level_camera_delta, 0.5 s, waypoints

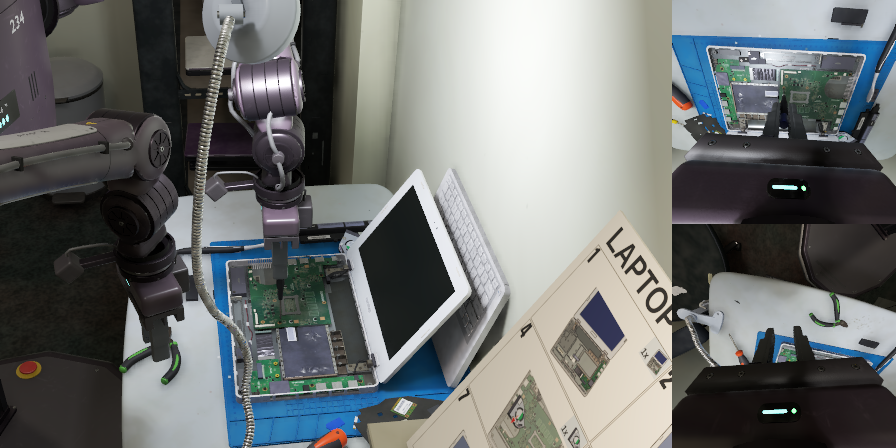R -195 766 788, 0 100 0, -47 0 88, 26. L -51 795 979, 1 100 0, -11 0 99, 11. Base. Camera 916, 2 59 81, 100 -4 0

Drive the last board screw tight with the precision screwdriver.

R500500500 L500500499499366500489 B500500500
